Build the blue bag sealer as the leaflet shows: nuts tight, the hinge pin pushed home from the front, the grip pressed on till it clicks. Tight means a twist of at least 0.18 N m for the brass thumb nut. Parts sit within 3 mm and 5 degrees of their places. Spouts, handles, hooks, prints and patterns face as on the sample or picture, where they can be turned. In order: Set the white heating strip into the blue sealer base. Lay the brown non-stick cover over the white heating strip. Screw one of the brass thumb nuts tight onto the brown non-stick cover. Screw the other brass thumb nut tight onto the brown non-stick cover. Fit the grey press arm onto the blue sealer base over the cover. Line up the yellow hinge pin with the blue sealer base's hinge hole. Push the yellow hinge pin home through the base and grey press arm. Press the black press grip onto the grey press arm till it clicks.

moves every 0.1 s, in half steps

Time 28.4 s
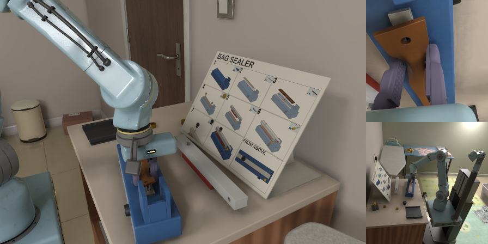C524 R473588370501600500405501468025e409487378

hold
R502494502
R504490502
R504492502
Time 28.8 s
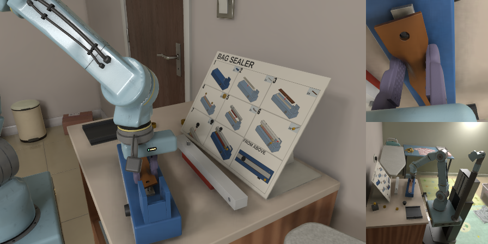C524 R474586370501600500405501468025e408487378

R504496502
hold
R500504500
R498508498
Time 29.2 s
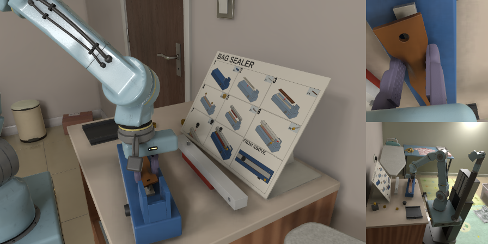C524 R474587371501600500405501468025e408487378

R498510498
hold
hold
hold
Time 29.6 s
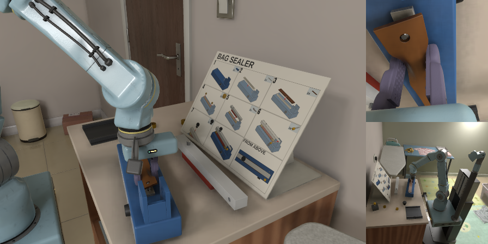C524 R474588370501600500405501468025e409487378

hold
R498500500500500500507
R494500498
hold
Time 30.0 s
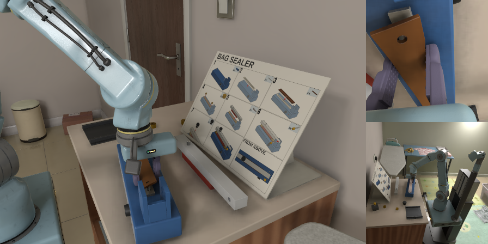C524 R473588370501600500405501468032e409487378

hold
hold
hold
hold
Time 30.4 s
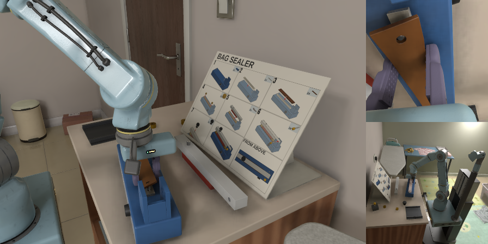C524 R473588370501600500405501468032e409487378

R492500497500500500510
R488500497
R490500497
hold
